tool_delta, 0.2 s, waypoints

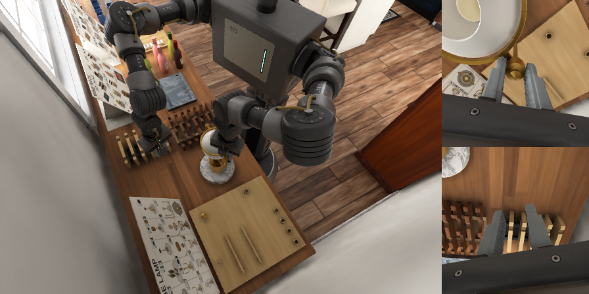R -232 806 432, 0 100 0, -70 0 -72, 27. L 25 788 405, 0 100 0, 91 0 -42, 24. Base. Camera 1079, 0 87 49, 100 0 0

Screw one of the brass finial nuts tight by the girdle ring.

R500500500 L500500500500500527476 B500500500
